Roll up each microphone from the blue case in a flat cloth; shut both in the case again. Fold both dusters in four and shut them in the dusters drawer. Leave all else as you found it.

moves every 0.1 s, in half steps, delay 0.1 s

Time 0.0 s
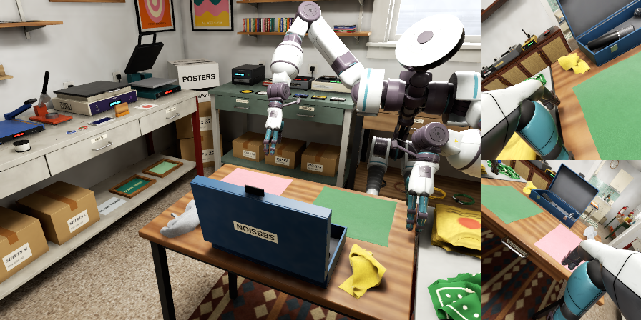C525 R538645595500600500464500407119t521486652i530630654m506630655e584513692 L634653467499600500536501593119t522514652i530370654m506370654e756630481

hold
R500496500e501494498 L500496500e498506503
R500488500e502480492 L500486500e492516509
R500476500e503466486 L500474500e487518515
R502466501e503454486 L500464500e485510519
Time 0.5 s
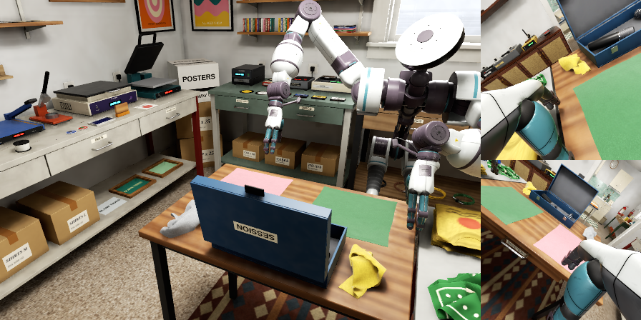C525 R538644595500600500464500407119t521486652i530630654m506630655e584511692 L634651467499600500536500593119t522514652i530370654m506370654e755632481

R500454500e505448491 L500454500e484500521
R500444500e508444493 L499444502e482492520
R500446500e507446495 L499446502e484484516
R500452500e504450493 L500452500498500499500e489480515
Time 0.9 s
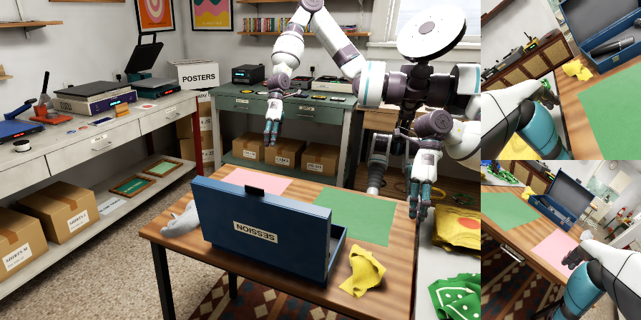C525 R538634595500600500464500407119t521486652i530630654m506630655e586502690 L634641467499600500536500593119t522514652i530370654m506370654e752632485

R500458500498500499500e500454496 L501458498e492478514
R498456499e502452497 L500456500e490476513
R500458500e500454496 L500456500e493474512
R500456500e500454496 L500456500e493472512
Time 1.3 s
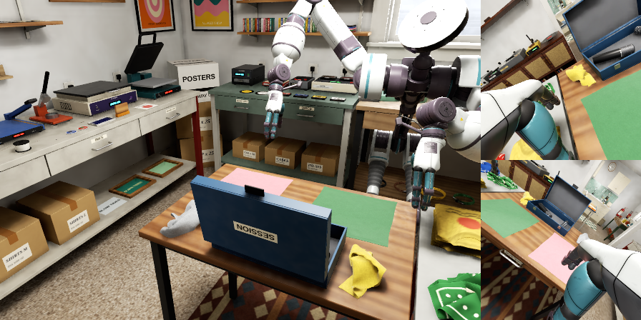C525 R538625594500600499464499407119t521486652i530630654m506630655e586492689 L634631467499600499536501593119t522514652i530370654m506370654e750628488

R500454500e502452497 L500454500e493472512
R498454499e502452497 L498456499e493472512
R500456500e502454497 L498454499e493472512
R501458498e499456497 L500458500e493472512
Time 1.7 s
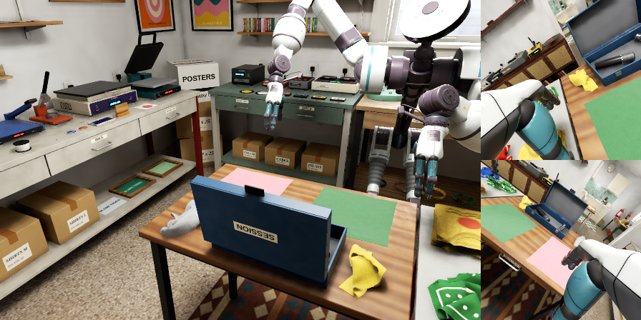C525 R538616595500600499464499407119t521486652i530630654m506630655e587482688 L634622467499600499536501593119t522514652i530370654m506370654e748622490

R500458500e499454497 L500456500e495470513
R500454500499500502500e500452496 L500454500e494470515
R500452500e500448496 L500454500e491468516
R501454498e497450496 L500454500e493468517
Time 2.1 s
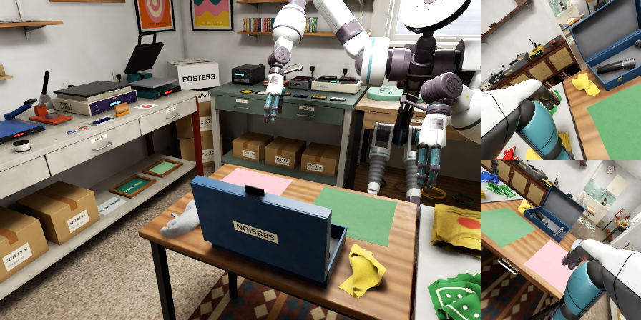C525 R538607594500600499464499407119t521486652i530630654m506630655e587473687 L634613467499600499536501593119t522514652i530370654m506370654e746616493

R500456500e497450494 L500456500e492470518
R500456500e497450494 L499458502e491474520
R500462500e492452493 L499464502e491476525
R500472500501500498500e482458492 L500476500e495480529
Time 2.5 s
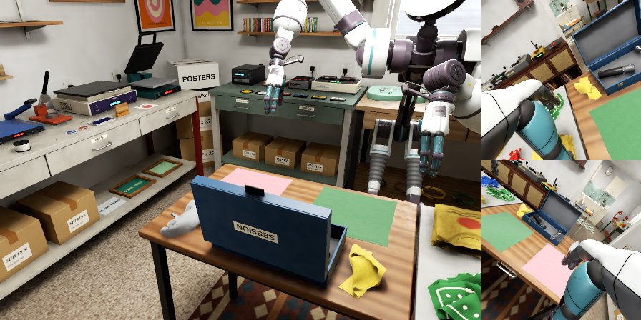C525 R538597594500600499463499407119t521486652i530630654m506630655e587462686 L634604467499600499536501593119t522514652i530370654m506370654e745610496

Re483472490 Le493498528
R500498500 L500502500
hold
L500498500500500500500
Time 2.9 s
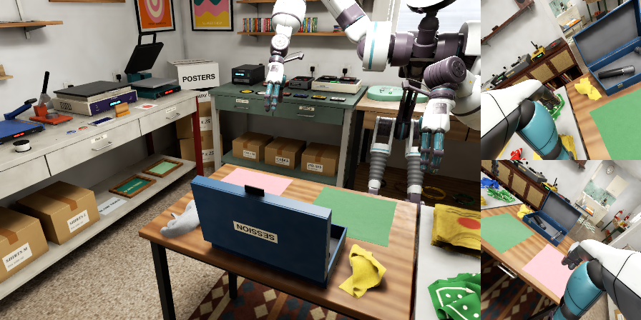C525 R538596595501600500464500407119t521486652i530630654m506630655e583457685 L634603467499600500536500593119t522514652i530370654m506370654e743608502

hold
L500496500
hold
B500498500
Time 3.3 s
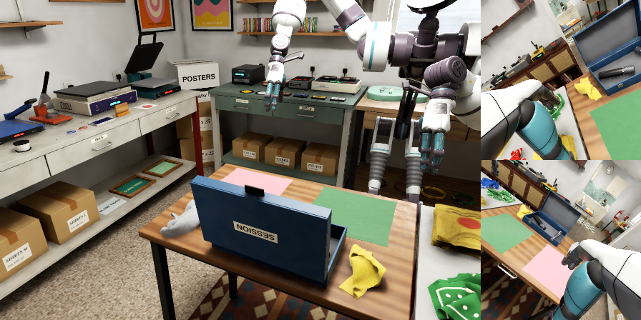C525 R538595595500600499464499407119t521486652i530630654m506630655e584457685 L634603467499600500536500593119t522514652i530370654m506370654e743609501

B501495499
B503491498
B504487497
R496502500 L497500501 B505482497
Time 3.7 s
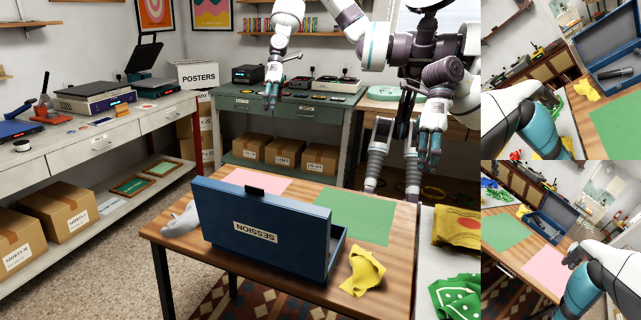C525 R536595595500600499463499407119t521486652i530630654m506630655e582457685 L632603467499600500537500593119t522514652i530370654m506370654e741608501

B506478497
B507475496
B508472495
B508468494
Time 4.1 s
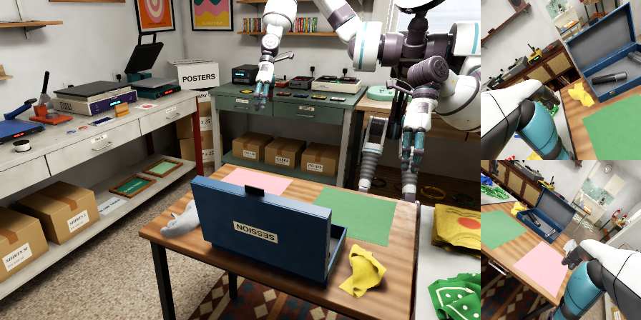C525 R526595598500600499462499407119t521486652i530630654m506630655e574457687 L621603469499600500538500593119t522514652i530370654m506370654e732608502

B509465494
B510463493
B511462493
B511460493
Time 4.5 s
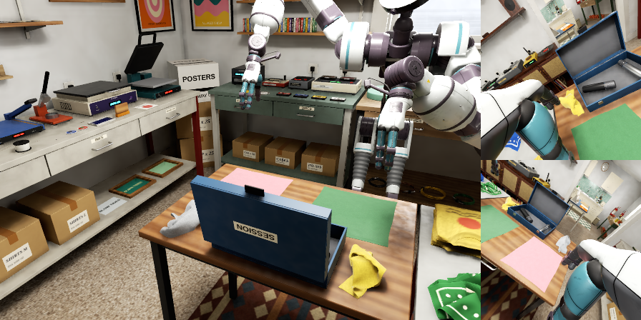C525 R511595603500600499461499408119t521486652i530630654m506630655e561457691 L603603473499600500539500592119t522514652i530370654m506370654e715608503

B511459493
B511458493
B511458493
B511458493
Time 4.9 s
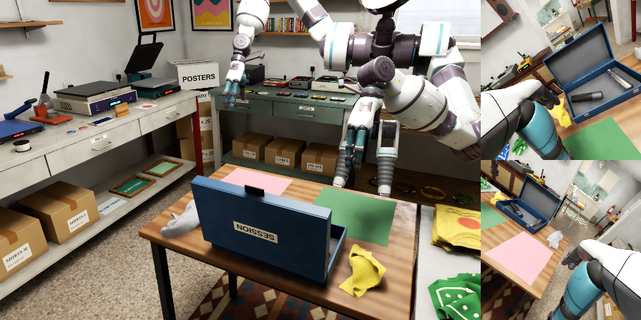C525 R493595609500600499459499409119t521486652i530630654m506630655e545457696 L583603476499600500541500591119t522514652i530370654m506370654e696608505

B511459492
B511461493
B510462493
R502498501502500501500 B510464494
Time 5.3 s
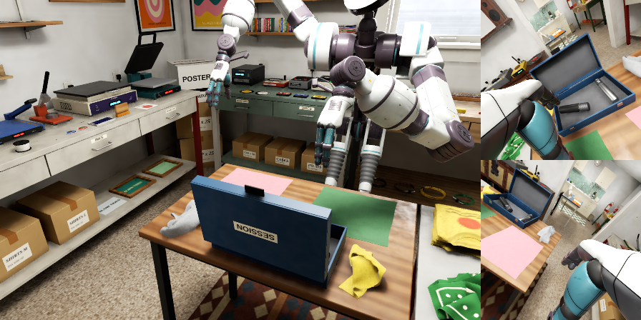C525 R476595615500600499457499410119t521486652i530630654m506630655e530457701 L563603481499600500543500590119t522514652i530370654m506370654e676608507

R502498501 B509467494
B508470495
B507473495
B507476496
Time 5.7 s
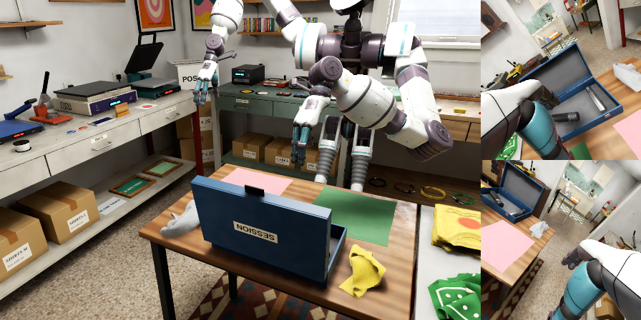C525 R462595620500600500456500410119t521486652i530630654m506630655e517456705 L547603485500600500544500590119t522514652i530370654m506370654e660608509

B506480496
B504484497
B503488498
R503498499 B502493499
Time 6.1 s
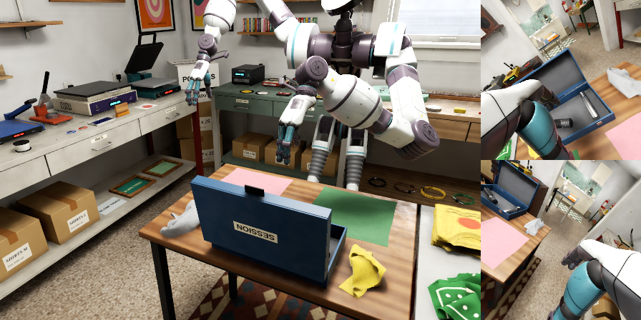C525 R454595623500600500455500411119t521486652i530630654m506630655e509456708 L537603487500600500545500589119t522514652i530370654m506370654e650608510

hold
hold
hold
E508500
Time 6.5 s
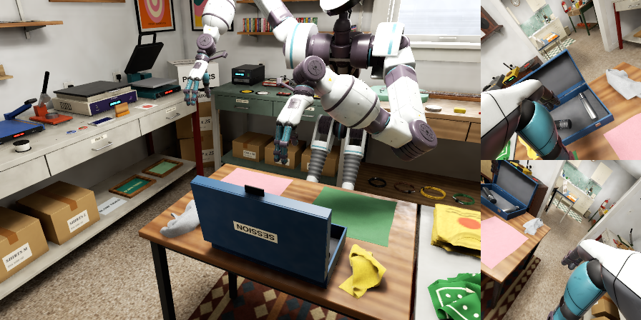C525 R453595624500600500455500411119t521486652i530630654m506630655e507456708 L536603487499600500545500589119t522514652i530370654m506370654e648608511

E532500
E566500
E600500
E619500
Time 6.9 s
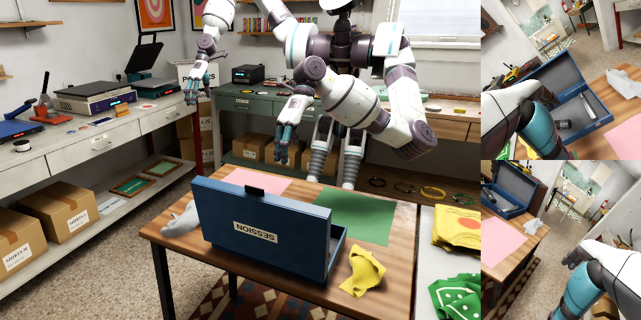C525 R453595624500600500455500411119t521486652i530630654m506630655e507456708 L536603487499600500545500589119t522514652i530370654m506370654e648608511

E620500
E600500
E565500
hold
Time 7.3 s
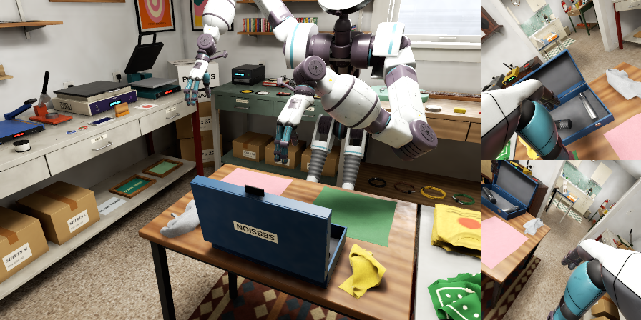C525 R453595624500600500455500411119t521486652i530630654m506630655e507456708 L536603487499600500545500589119t522514652i530370654m506370654e648608511

hold
hold
hold
hold
hold
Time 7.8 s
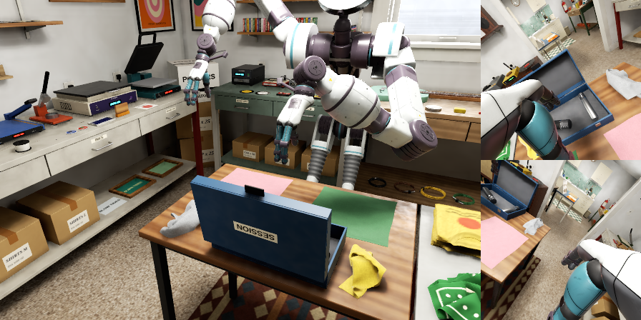C525 R453595624500600500455500411119t521486652i530630654m506630655e507456708 L536603487499600500545500589119t522514652i530370654m506370654e648608511

L501504493500502500500t500499500i500501500m500502500
L502510483500504500500t500495501i500505501m500505500
L506522463500510500500t500492501i500508501m500508500
L506532447500514500500t500490501i500509501m500510500
L510542432500518500500t500490500i500509500m500511500
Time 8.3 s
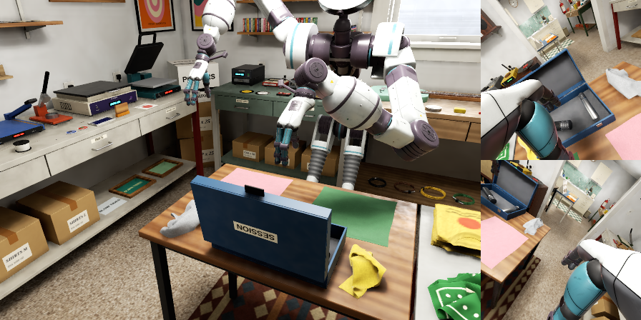C525 R453595624500600500455500411119t521486652i530630654m506630655e507456708 L536605484499600500548501588112t522508653i530376655m506375654e650609511

L511546425500520500500t499490500i500510500m500511500
L512548419500520500500t500496500i500501500m500501500
L511548420501520502500t500483501i500510501m500506500
L510548418499520503500t500498500i500502500m500503500
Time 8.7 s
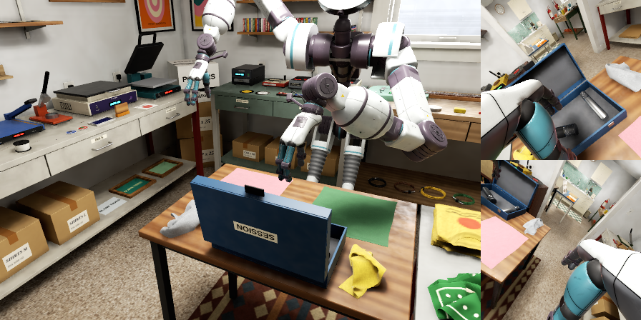C525 R453595624500600500455500411119t521486652i530630654m506630655e507456708 L538613470501600500559499580090t521497653i530387655m506387654e656609510

L510548418499522503500
L511548420499522503500i500498499
L511548420499520503500t500502500e514490493
L512544427498518501500
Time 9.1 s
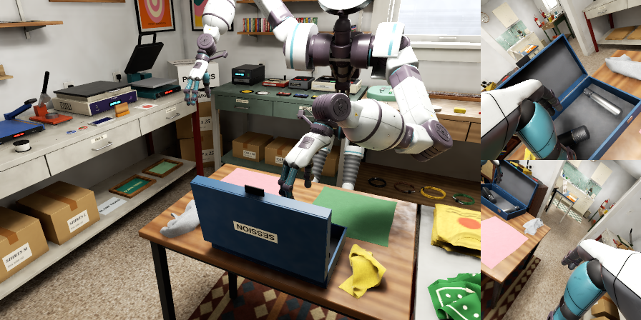C525 R453595624500600500455500411119t521486652i530630654m506630655e507456708 L540623454500600500571500571084t521494653i530389655m506390654e660608510

L509536435498516501500
L506528454500512500500
L503518471500508500500
L503506487
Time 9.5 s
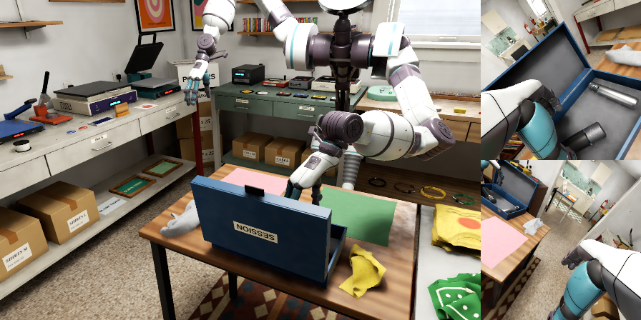C525 R453595624500600500455500411119t521486652i530630654m506630655e507456708 L542630441501600500578499562084t521494653i530390655m506390654e660606508

hold
hold
L500500500
hold
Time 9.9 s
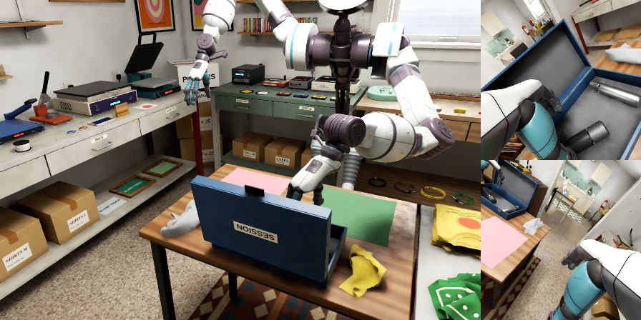C525 R453595624500600500455500411119t521486652i530630654m506630655e507456708 L542631439501600500579499561084t521494653i530390655m506390654e660606508

hold
L498500501
hold
L498500501
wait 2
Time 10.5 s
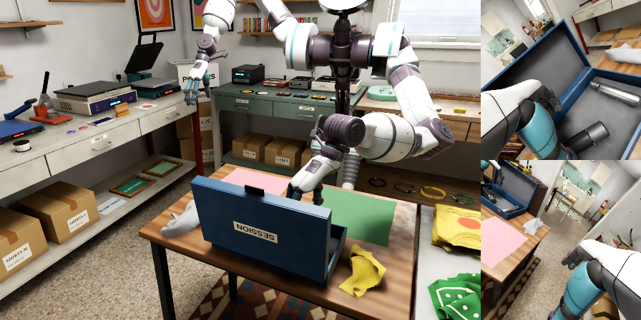C525 R453595624500600500455500411119t521486652i530630654m506630655e507456708 L542631440500600500579500561084t521494653i530390655m506390654e660606508

hold
R499500498
R496502497
R495502496498500501500
R493504495496498502500
R489504492496498502500
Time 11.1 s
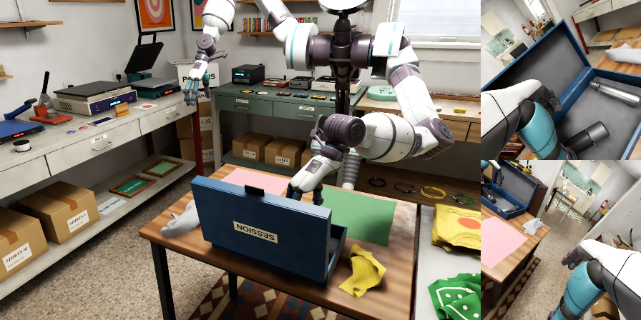C525 R452595623500600500455500411119t521486652i530630654m506630655e507457708 L542631439500600500579500561084t521494653i530390655m506390654e660606508

R488506490496498502500
R486506487495498503500
R485508485495496503500
R483508484495496503500
